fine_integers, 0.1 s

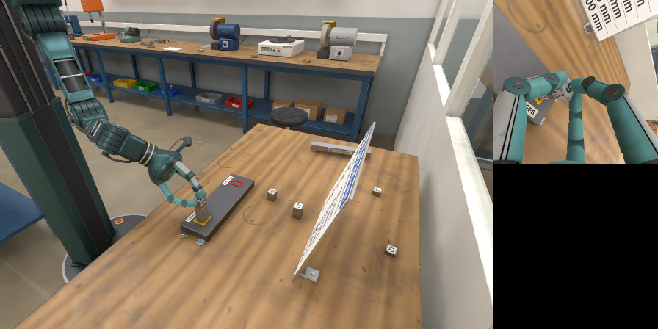R 618 -399 113, 78 -39 -48, -17 -88 45, 13, tips 0 -21 153, 1 1 150, -19 11 153. Base. Camera 776 -909 540, -5 84 -55, 100 5 -1
61751,-39864,11281,23491,827,12218,1266,0,-2070,15278,129,74,15023,-1879,1085,15266,0,0,0

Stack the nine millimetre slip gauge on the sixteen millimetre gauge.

61815,-39796,11069,23487,823,12227,0,0,-1757,15092,158,78,14981,-1316,806,14994,23,0,1
